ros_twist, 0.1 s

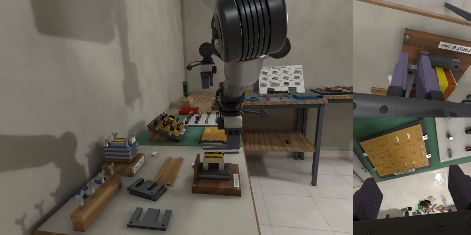R 143 -259 253, 0 0 -100, 1 -100 0, 94. L -14 169 103, -3 -1 -100, -12 99 -1, 15. Base. Camera -59 857 379, 32 -92 -25, -95 -31 -7

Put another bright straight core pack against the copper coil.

right_twist: {linear: {x: 0.000, y: 0.000, z: 0.000}, angular: {x: 0.00, y: 0.00, z: 0.00}}
right_gripper: {position: 0.094}
left_twist: {linear: {x: -0.008, y: 0.026, z: -0.102}, angular: {x: 0.00, y: 0.00, z: 0.00}}
left_gripper: {position: 0.000}
cmd_vel: {linear: {x: 0.000, y: 0.000}, angular: {z: 0.00}}
